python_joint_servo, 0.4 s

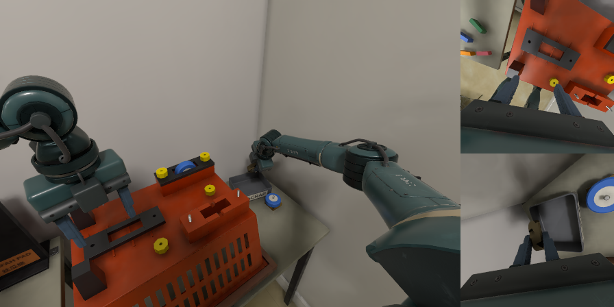R joints 68 46 -83 52 -111 45 -64, 653 -448 139, 49 -11 -86, -84 18 -50, 23. L joints 100 24 -87 105 -79 95 -81, 401 46 367, 0 0 -100, 30 -95 0, 71. Torso joints 418. Base. Camera 108 -41 663, 73 -38 -57, -46 -89 0
right.servo_j([1.178, 0.801, -1.443, 0.915, -1.930, 0.793, -1.119])
right.gripper.move(0.023)
left.servo_j([1.749, 0.426, -1.512, 1.833, -1.381, 1.652, -1.418])
left.gripper.move(0.071)
torso.move(0.418)
base.move(0.000, 0.000, 0.000)

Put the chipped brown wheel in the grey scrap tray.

right.servo_j([1.158, 0.759, -1.439, 0.838, -1.930, 0.738, -1.132])
right.gripper.move(0.019)
